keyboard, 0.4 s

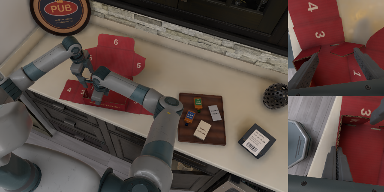R -251 1094 628, -24 97 5, 20 0 98, 2. L -309 1058 756, 9 100 1, 24 -3 97, 88. Base. Camera 1151, 0 85 52, 100 1 0

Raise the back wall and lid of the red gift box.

R> x2 L> a6 f7 s26 k1 l2 x1
